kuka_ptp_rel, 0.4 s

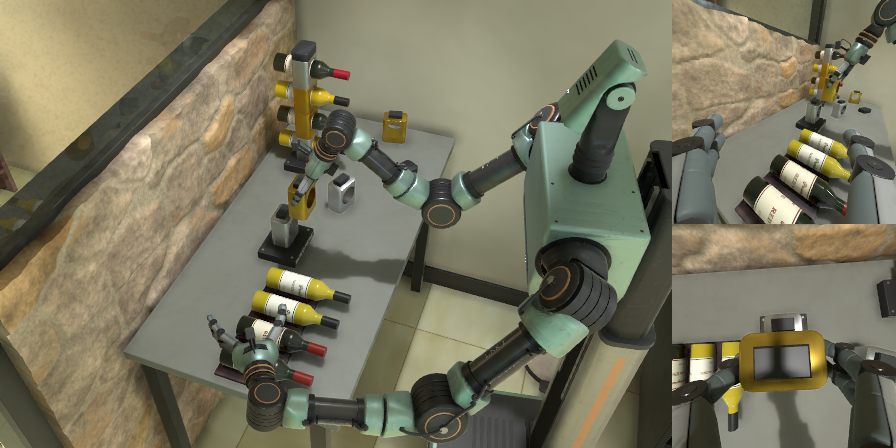R joints 40 -4 93 -9 -108 99, 650 -230 229, 41 -8 -91, -20 -98 0, 71, tips 0 -45 145, 12 43 147, -12 43 147. L joints 35 19 62 97 -76 10, 678 192 234, 41 -90 -12, -91 -41 0, 126, tips 0 75 145, 12 -74 147, -12 -74 147. Torso joints 690. Base. Camera 348 995 1327, 12 -71 -70, -98 -17 0

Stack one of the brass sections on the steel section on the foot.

R: PTP_REL {A1 6.13, A2 1.65, A3 -13.49, A4 1.39, A5 7.34, A6 0.91}
R: GRIP(56.6)
L: PTP_REL {A1 -0.18, A2 0.09, A3 0.35, A4 0.10, A5 0.04, A6 0.13}
